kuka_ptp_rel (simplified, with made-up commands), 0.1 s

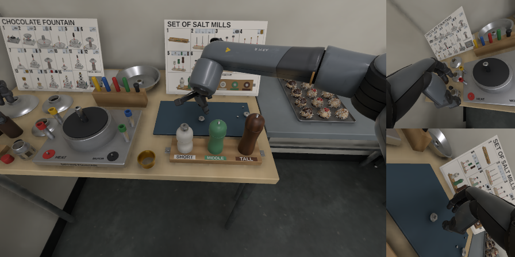R joints 88 43 -84 83 -122 64 -133, 638 -40 936, 7 -27 -96, 96 27 -1, 32, tips 17 22 124, 26 71 125, 6 71 124, -13 41 66. L joints 56 134 -56 117 -81 53 -142, 444 444 1106, 0 1 -100, -89 -46 0, 56, tips 17 -10 124, 27 -83 125, 6 -83 124, -13 -40 66. Torso joints 638. Base. Head 0 49. Camera 128 0 1390, 66 0 -75, 0 -100 0

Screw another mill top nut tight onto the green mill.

R: PTP_REL {A1 -1.75, A2 2.22, A3 1.12, A4 0.03, A5 3.39, A6 -3.88, A7 -4.42}
R: GRIP(31.7)
R: SET_thumb({thumb_x 0.0, thumb_y -2.3, thumb_z 0.8})
R: SET_index({index_x -0.2, index_y 2.1, index_z 0.5})
R: SET_middle({middle_x 0.0, middle_y 1.7, middle_z 0.2})
R: SET_ring({ring_x 0.2, ring_y -0.1, ring_z 1.2})
L: GRIP(55.8)
